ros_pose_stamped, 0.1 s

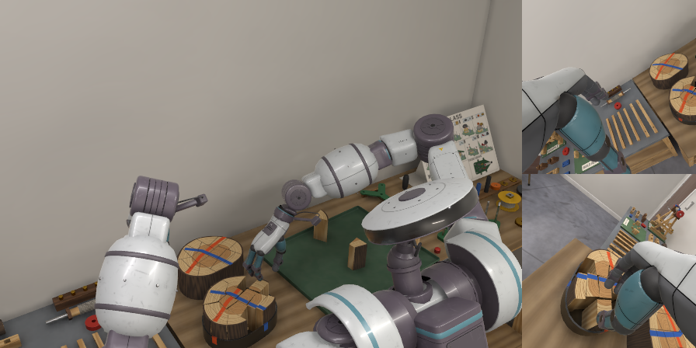R 587 80 178, 1 4 -100, -8 100 4, 43, tips 21 26 153, 30 90 154, 6 89 154. L 434 476 515, 0 0 -100, -100 0 0, 119, tips 21 14 152, 30 -130 154, 6 -130 154. Base. Camera -607 812 1368, 73 -44 -52, -52 -85 -1
right_pose: {position: {x: 0.5868, y: 0.0798, z: 0.1784}, orientation: {x: -0.039, y: 0.999, z: 0.018, w: 0.004}}
right_gripper: {position: 0.0431}
right_thumb: {thumb_x: 0.0212, thumb_y: 0.0261, thumb_z: 0.1530}
right_index: {index_x: 0.0298, index_y: 0.0898, index_z: 0.1542}
right_middle: {middle_x: 0.0057, middle_y: 0.0893, middle_z: 0.1542}
left_pose: {position: {x: 0.4339, y: 0.4764, z: 0.5152}, orientation: {x: 0.707, y: -0.707, z: 0.000, w: 0.001}}
left_gripper: {position: 0.1190}
left_thumb: {thumb_x: 0.0214, thumb_y: 0.0137, thumb_z: 0.1519}
left_index: {index_x: 0.0299, index_y: -0.1296, index_z: 0.1536}
left_middle: {middle_x: 0.0058, middle_y: -0.1301, middle_z: 0.1545}
base: {forward: 0.0000, left: 0.0000, turn_left: 0.000}

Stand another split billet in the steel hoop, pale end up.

right_pose: {position: {x: 0.5841, y: 0.0115, z: 0.1774}, orientation: {x: -0.040, y: 0.999, z: 0.015, w: 0.000}}
right_thumb: {thumb_x: 0.0214, thumb_y: 0.0257, thumb_z: 0.1530}
right_index: {index_x: 0.0298, index_y: 0.0906, index_z: 0.1541}
left_pose: {position: {x: 0.4331, y: 0.4764, z: 0.5155}, orientation: {x: 0.707, y: -0.707, z: -0.001, w: 0.001}}
base: {forward: -0.0002, left: 0.0001, turn_left: 0.000}
